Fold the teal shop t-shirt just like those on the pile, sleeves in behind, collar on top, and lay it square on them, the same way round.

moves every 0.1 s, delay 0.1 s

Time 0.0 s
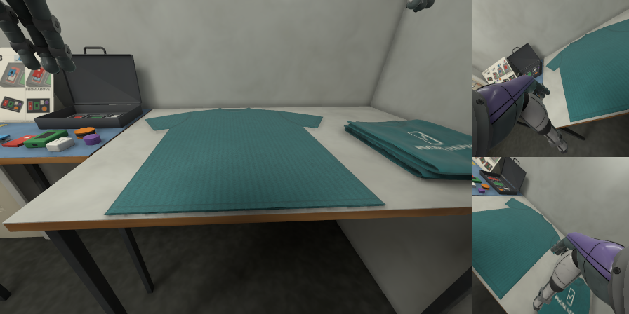C529 R575484328500600500468500595096t515488623i521606624m504606625r487607622e607487258 L455504299500600500532500405096t515512623i521394624m504394625r487393622e407498248 E481529

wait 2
R500501500 L500501500
Re504498499 Le498498499
Re506495498 Le497495497
R500500500e508493497 L500500500e496493496
Re509494498 Le496494497
Re509493497 L500501501e496493496
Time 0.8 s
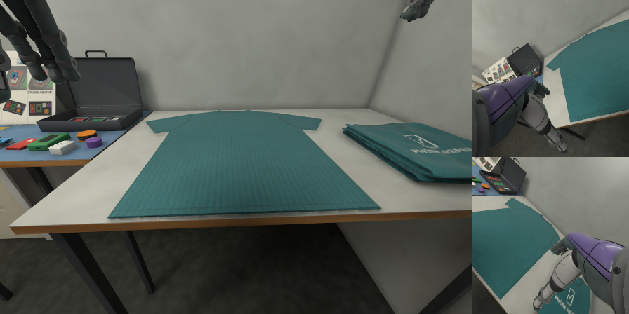C529 R574487329500600500468500595096t515488623i521606624m504606625r487607622e609489259 L455507300500600500532500405096t515512623i521394624m504394625r487393622e406500248 E481529

R500501501e509492497 Le495491495
Re510491497 Le495490494
Re510491497 Le495490495
Re510491497 Le496490495
Re510491497 Le496490494
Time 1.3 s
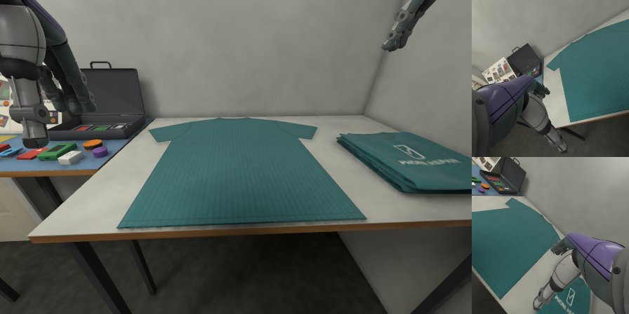C529 R573499333500600500468500595096t515488623i521606624m504606625r487607622e613496260 L454519303500600500532500405096t515512623i521394624m504394625r487393622e402506249 E481529

Re509491497 Le496489494
Re508491497 Le496489494
Re508492498 Le497490495
Re507492498 Le497490495
Re507492498 Le497489495
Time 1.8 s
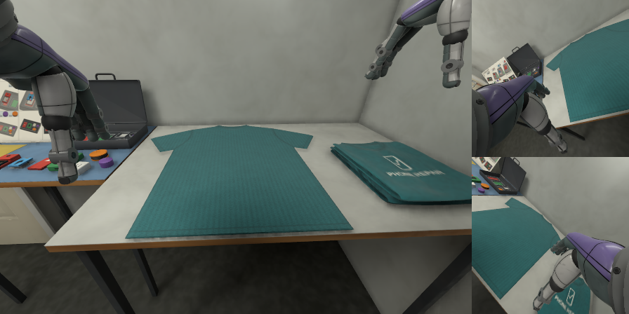C529 R572511336500600500468500595096t515488623i521606624m504606625r487607622e616503262 L452531307500600500532500405096t515512623i521394624m504394625r487393622e399513250 E481529

Re507493499 Le497489495
R500499500e506493499 L500499500e498489495
Re505494499 Le498491496
Re503495499 Le499494497
Re503497499 Le499495498
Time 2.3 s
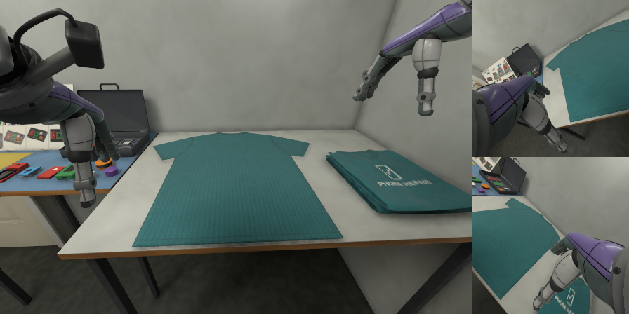C529 R571522339500600500468500595096t515488623i521606624m504606625r487607622e618510264 L451542309500600500532500405096t515512623i521394624m504394625r487393622e397518250 E481529

hold
L500498500
hold
hold
hold
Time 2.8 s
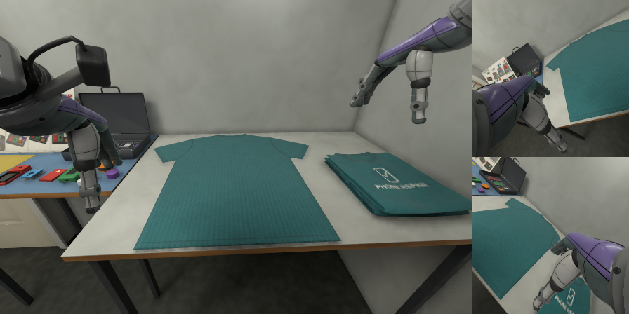C529 R571525339500600500468500595096t515488623i521606624m504606625r487607622e619512265 L451544310500600500532500405096t515512623i521394624m504394625r487393622e397519250 E481529

B501499501
B504496508
B508491519
B514485532
B520480543
B526475553
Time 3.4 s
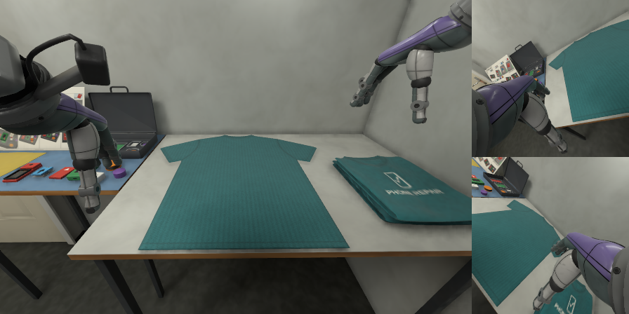C529 R571524339500600500468500595096t515488623i521606624m504606625r487607622e619512265 L451544310500600500532500405096t515512623i521394624m504394625r487393622e397519250 E481529

B530471562
R500500501 B533468569
B536467574
B537466575
B538465578
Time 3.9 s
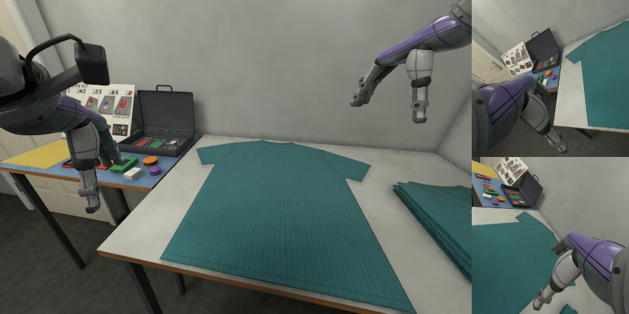C529 R571524339500600500468500595096t515488623i521606624m504606625r487607622e618512265 L451544310500600500532500405096t515512623i521394624m504394625r487393622e396519250 E481529

L500501501 B536466575
B535467573
B531471565
B527474557
B523477550
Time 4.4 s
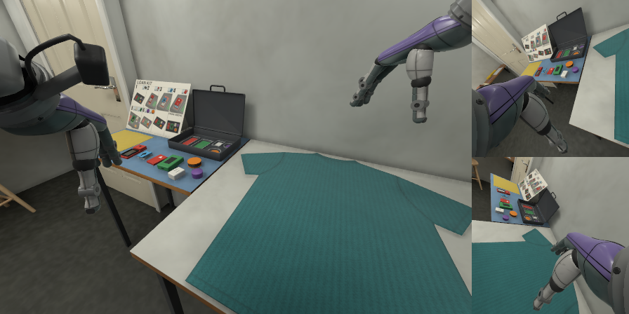C529 R571524339500600500468500595096t515488623i521606624m504606625r487607622e618512264 L451544310500600500532500405096t515512623i521394624m504394625r487393622e396519250 E481529

B518482539
B513487528
B506493514
hold
hold
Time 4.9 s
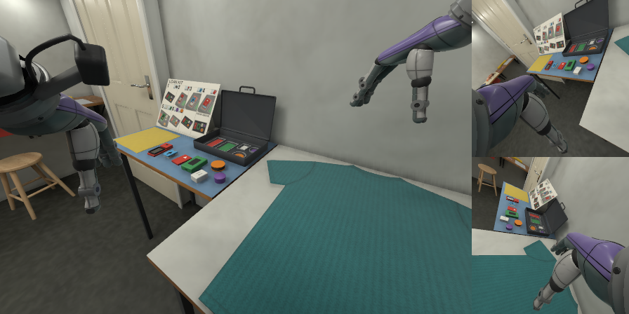C529 R571524339500600500468500595096t515488623i521606624m504606625r487607622e619512264 L451544310500600500532500405096t515512623i521394624m504394625r487393622e397519249 E481529

hold
hold
hold
hold
hold
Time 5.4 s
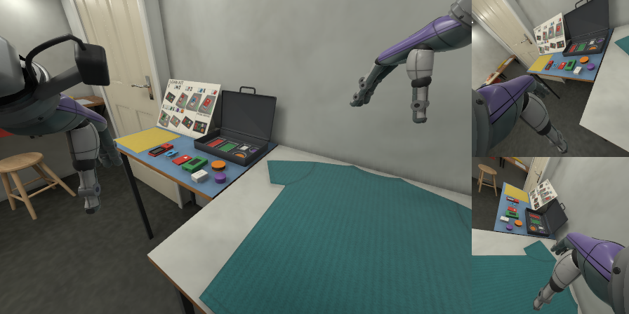C529 R571524339500600500468500595096t515488623i521606624m504606625r487607622e619512265 L451544310500600500532500405096t515512623i521394624m504394625r487393622e397519250 E481529

B502498500
B506491500
B512482500
B517476500
B519474500
B517476500
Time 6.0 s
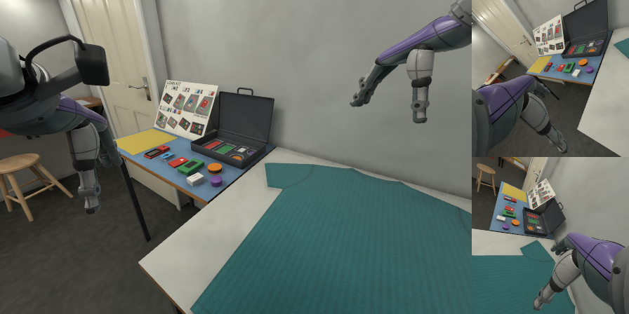C529 R571524339500600500468500595096t515488623i521606624m504606625r487607622e619512265 L451544310500600500532500405096t515512623i521394624m504394625r487393622e397519250 E481529

B512483500
hold
hold
hold
hold
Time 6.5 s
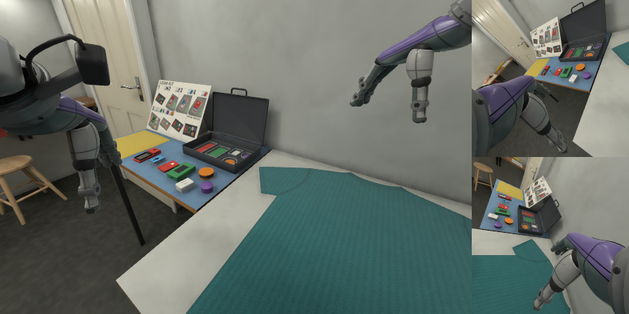C529 R571525339500600500468500595096t515488623i521606624m504606625r487607622e618512264 L451544310500600500532500405096t515512623i521394624m504394625r487393622e396519249 E481529

hold
hold
hold
hold
hold
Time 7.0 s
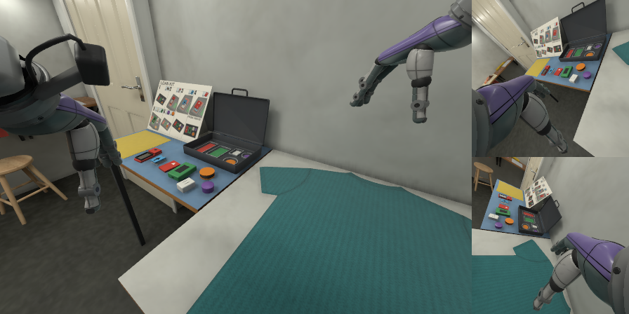C529 R571524339500600500468500595096t515488623i521606624m504606625r487607622e619512265 L451544310500600500532500405096t515512623i521394624m504394625r487393622e397519250 E481529

R499501502t500503501i500497501m500497500r500497500 L501500500500502500500t500497501i500503501m500503500r500503500
R497501504t500508501i500492501m500491500r500491500 L501501499500504500500t500492501i500508501m500509500r500509500
R495502507500499500500t500512501i500489501m500488500r500488500 L502501498500505500500t500488501i500511501m500512500r500512500
R495503509t500512500i500488500m500488500r500488500 L503502498500506500500t500488500i500512500m500512500r500512500
R494504510500498500500t500511500i500489500m500488500r500488500 L504502498500508500500t500489500i500511500m500512500r500512500
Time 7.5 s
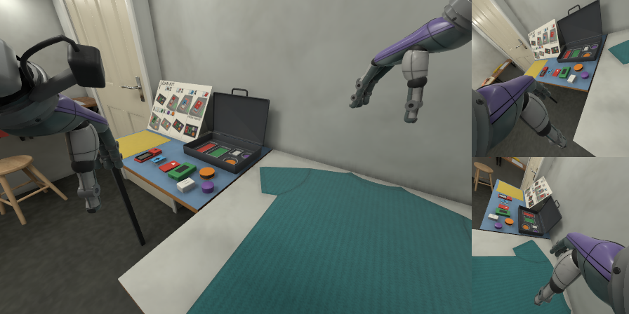C529 R570525341500600500467500594087t515496625i521597626m504598625r488598622e618510265 L452544309500600500528500404086t515504625i521403626m504402625r488402622e396520250 E481529

R493504512t500512500i500489500m500488500r500488500 L504503497500510500500t500488500i500511500m500512500r500512500
R491505514500498500500t500514500i500489500m500488500r500488500 L504503496500511500500t500487500i500512500m500512500r500512500
R490506515501498500500t500512500i500489500m500488500r500488500 L505503496500513500500t500488500i500511500m500512500r500512500
R489507517501498500500t500503500i500499500m500499500r500495500 L506504496500514500500t500497500i500501500m500501500r500505500
R489508518500497500500t501512498i500493499m500497499r500496500 L507505495500515500500t501488498i500506499m500503499r500504500
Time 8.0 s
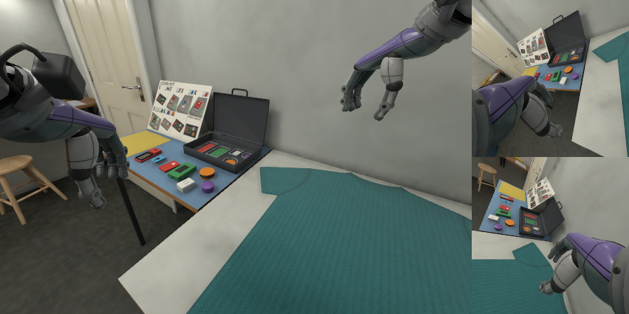C529 R566527347500600500464500593049t515515624i521579626m504579625r488579622e615506268 L454545308500600500510500401049t515485624i521421626m504421625r488421622e394522248 E481529

R488509519500497500500t500501500i500496500m500497500 L508506495500516499500t500499500i500503500m500503500r500502500
R488510520500497501500t500501500i500498500m500498500 L508507494500518499500i500501500m500501500
R488510520501497501500t500510498i500493499m500495499 L507507494500518500500t500491499i500506500m500504500
R488511519501497500500t499500500i500499500m500499500 L508507494500518500500t499500500i500501500m500502500
R488511518500498500500t500505500i500496500m500498500 L508507495500517500500t500494499i500505499e497506496
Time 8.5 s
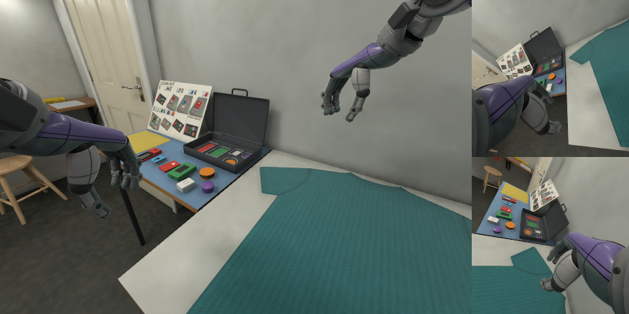C529 R559532357500600500459500591038t515521624i521574625m504575625r488575622e609501275 L458549305500600500480500402040t515480624i521425625m504424625r488425622e392527245 E481529

R488512519500497500500t500494502i500503501m500501501 L508507494499517500500t500505501i500498500e496507496
R488513519500497500500 L508507494500518500500e498506497
R489513518501497500500t500496500 L508508495500518500500
R489512517501497501500 L508509495500517499500
R490514517500497501500 L508510494499518499500
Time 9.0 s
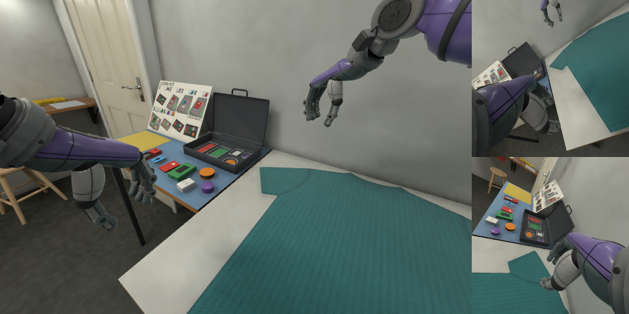C529 R553538367500600500454500589039t515520625i521574626m504575625r488575622e602500282 L462553302499600501450500413039t515480625i521426625m504426625r488425622e390531244 E481529

R490514517500497500500 L508509494500518500500
R490514516501497500500 L508509494500517500500
R490514515501497500500 L509509494500517500500
R491514516 L509509494499518500500
R491515515500498500500 L508509494500518500500
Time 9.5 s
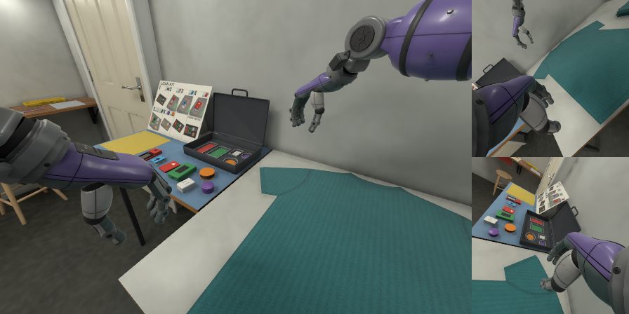C529 R548545375500600500450500587040t515520624i521574626m504575625r488575622e595501290 L466557299500600500428500431039t515480625i521426625m504426625r488425622e391537245 E481529

R490515515500497500500 L508510494500517500500
R491515514500497500500 L508510494500517500500
R492515514500497500500 L508510494499517500500
R492516514501497500500 L509510494499518500500
R491516514501497500500 L509511494500518500500e505506508
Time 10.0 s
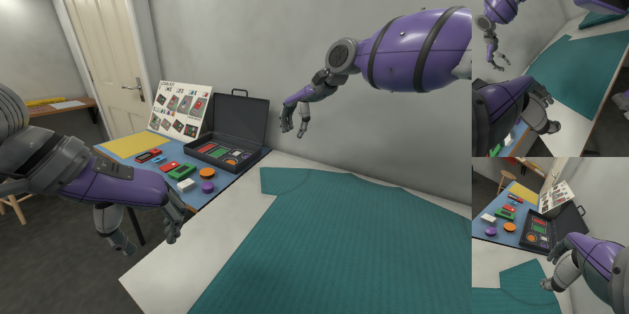C529 R543554383500600499445501584040t515520624i521574626m504575625r488575622e589505297 L471563296500600500408500460039t515480625i521426625m504426625r488425622e393541248 E481529

R492516513500497501500 L509511494500518500500
R492516512500497501500 L508512494500517500500
R493516512501497500500 L509512494500517500500
R493517512501497500500 L509513494500517500500
R493518512500498500500 L509513494500517500500
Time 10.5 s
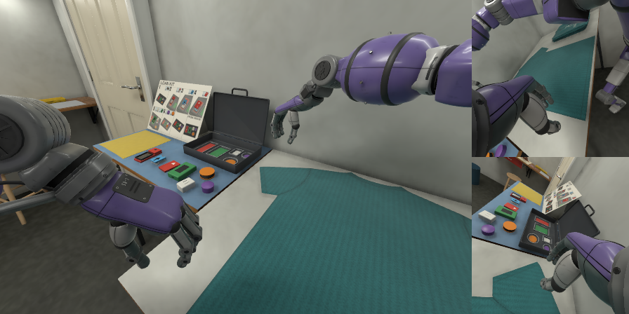C529 R539561390500600500441500581040t515520624i521574626m504575625r488575622e582510303 L475568292500600500400500491039t515480625i521426625m504426625r488425622e396545252 E481529

R493519512500498500500 L509514493500518500500
R493520511500497500500 L509515493499518500500
R494520510500497500500 L509515494499518500500
R494520510 L509515494500517500500
R495519509501498500500 L508514494500516500500e509505508
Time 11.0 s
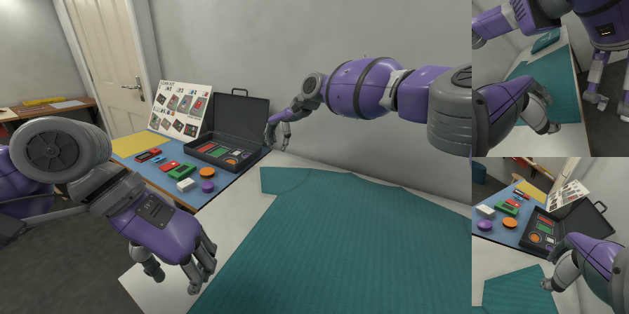C529 R536570395500600500437500578040t515520624i521574626m504575625r488575622e575518309 L480575289500600500402500520039t515480625i521426625m504426625r488425622e401551258 E481529

R495519508501498500500 L507513494500514500500
R496517507500498500500 L507512495500513500500
R496516506500498500500 L506511496500512500500
R497513505 L505509496500510500500
R498511504500499500500 L505508496500509500500
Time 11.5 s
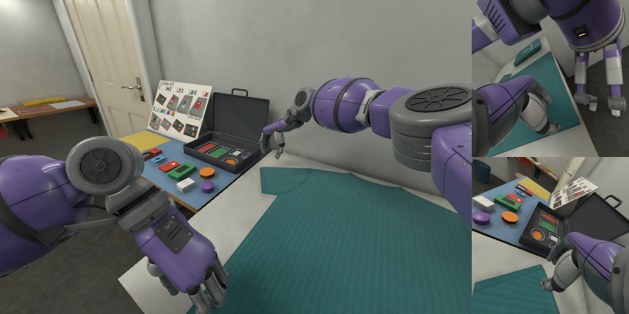C529 R533581400500600500434500575040t515520624i521574626m504575625r488575622e569525313 L484582287500600500412500547039t515480625i521426625m504426625r488425622e406554262 E481529

R498510503500499500500 L504506497500507500500
R498508503 L503505498500506500500
R499506502500499500500 L502504499500505500500
R499503501 L502503499
hold
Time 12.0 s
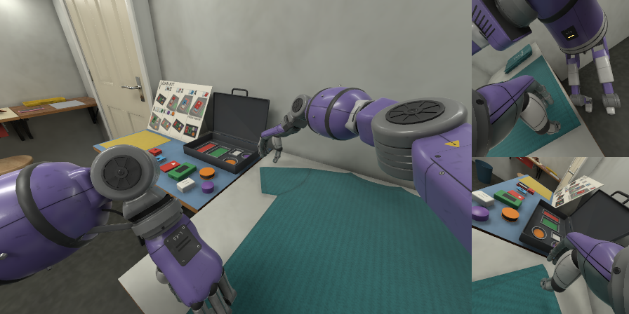C529 R532586401500600500433500574040t515520624i521574626m504575625r488575622e566530314 L486586285500600500419500558039t515480625i521426625m504426625r488425622e409556264 E481529

hold
hold
R501504500 L500504500
R501509500 L500509499
R501513499 L501513499
R501515499501500500500 L502515499
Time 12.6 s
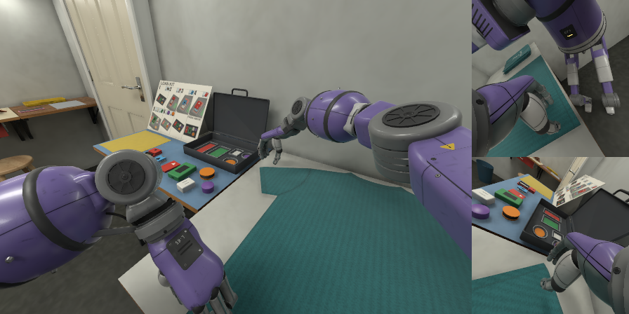C529 R532588401500600500433500574040t515520624i521574626m504575625r488575622e565531314 L486588285500600500419500558039t515480625i521426625m504426625r488425622e409557264 E481529

R502516498 L502516499
R502516498 L502516499
R501514499 L501515498
R501511500 L501511499
R500507500 L500506499
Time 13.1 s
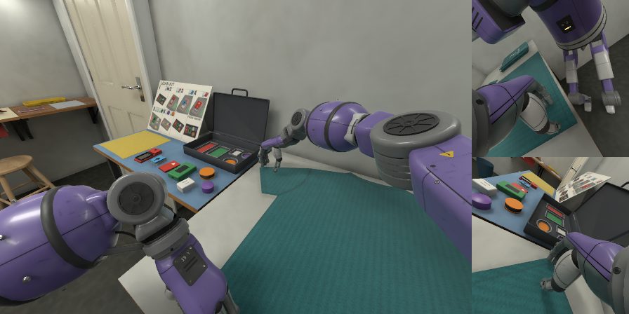C529 R532595401500600500433500574040t515520624i521574626m504575625r488575622e567534314 L487596284500600500419500558039t515480625i521426625m504426625r488425622e410562262 E481529

L500502500
hold
hold
L500501500
R500502500
R500503500 L500502500
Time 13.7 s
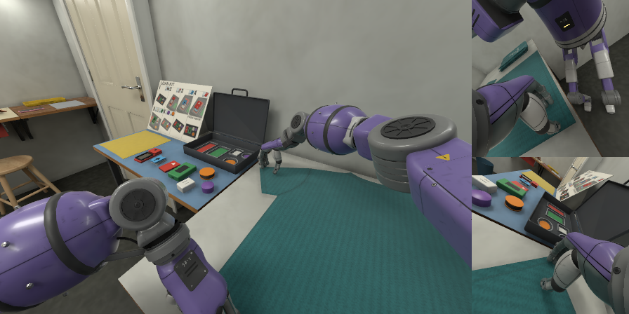C529 R532597401500600500433500574040t515520624i521574626m504575625r488575622e567535314 L487597284500600500419500558039t515480625i521426625m504426625r488425622e410563262 E481529

R500504500 L500502500
R500504500 L500503500
R500504500 L500503500
R500504500 L500503500
R501504499 L500503500
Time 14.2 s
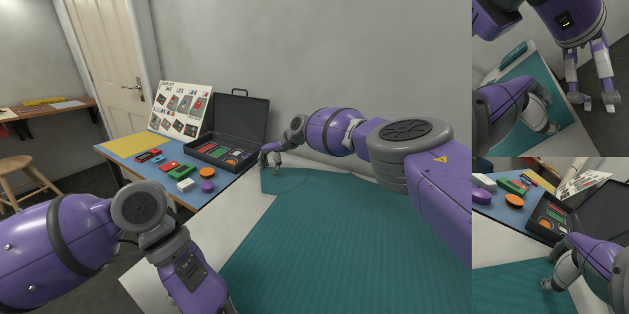C529 R532599401500600501433499574040t515519624i521574626m504575625r488575622e567536314 L487599284500600500419500558039t515480625i521426625m504426625r488425622e410563262 E481529

L500503500m500499500
R501504500
Rt500502500i500498499m500499499r500495500 L500503500t500497499i500501500m500500501r500505500
R501505499t501506499i500495499m500498499r500493500 L501503500t500492499i500503500m500501500r500506500
R502505498t501514497i500491498m500496499 L502503499t501485497i500507499m500503499
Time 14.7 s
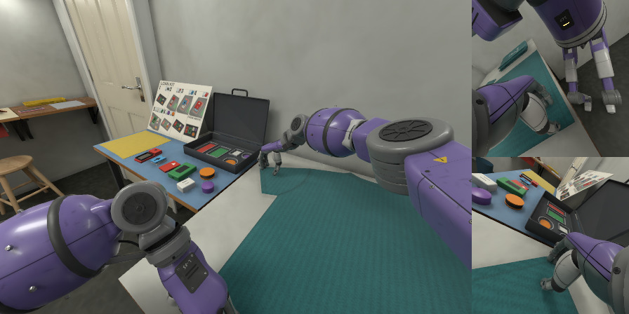C529 R533599401500600501433499574039t515520624i521573625m504574625r488573622e567536314 L487599284500600500419500558037t515479624i521427625m504427625r488428622e410564262 E481529

R502504498t502523495i500487498m500494499 L502503499t502478495i500511498m500505499
R502504498t503527492i500485496m500492498r500498500 L502502499t502475492i499515497m500508499r500502500
R502503498t502521493i499488497m500492498r500497500 L501502499t501483494m500507499r500504500
R502503498t501511496i499491498m500493499r500495500 L501502499t501491497i500509498m500506499r500506500
R502502498t500504499i500495499r500495500 L502502499t500498500i500506499m500504500r500505500
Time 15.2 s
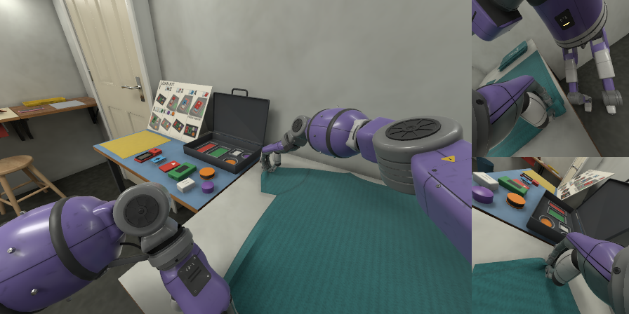C529 R533600400500600501433499574001t517545618i520559622m504564622r488566622e569536314 L488599283500600500419500558003t517455618i520439623m504435623r488433622e410564262 E481529

R502503498i500493499m500497501r500495500 L502502499r500504500
R503504498t500502500i500495499r500496500 L502503499t500499500r500503500
R503504498i500494499m500498501r500496500 L502503498t500496499i500505499m500503500r500503500
R503505498t500502500r500497500 L502502498t500497499i500504499m500502500r500503500
R503505498t500505499i500492498m500497500 L502503499t501489496i500507498m500503499
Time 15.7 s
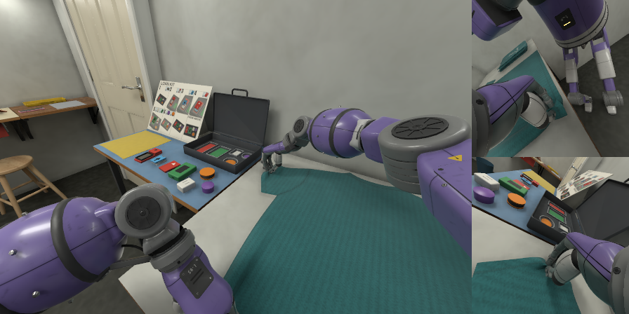C529 R534599399499600501433499574000t516544619i521558624m504560624r488559622e571535313 L489599283500600500419500558002t516457620i520442623m504439623r488440622e411564262 E481529

R503505497r500498500 L503503499m500503499
R503505497t501513495i499488496m500496499r500498500 Lt502484493i500510497m500504499r500501500
R503505497m500496499r500498500 L503503498t502483492i500512496m500505499
R503505497t502516493i499485495m500496499r500498500 Lt502482492m500505499r500501500
R503505497t502516492i499484494m500496499r500498500 L503502498t502481491i499513495m500505498r500502500
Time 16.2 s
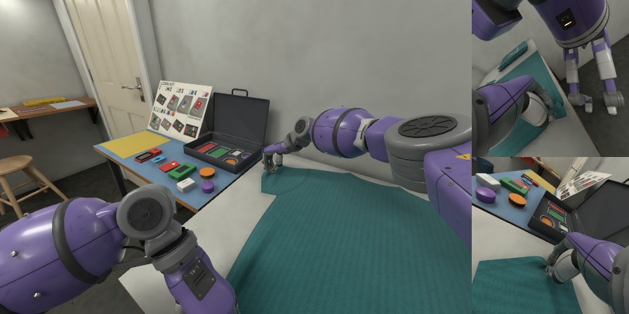C529 R535599398499600501433499574000t516546620i521559624m504556623r488557622e573534313 L490599282500600500419500558000t517457620i521442624m504441623r488441622e411564263 E481529

R503505498t502517492i500482494r500498500
Rm500497499r500498500 L502503499t502481491i499514495m501505498r500502500
Rt503517491
Rt503517492i497483493m500497499r500498500
L500503500t502480491i499515495m500506498r500501500
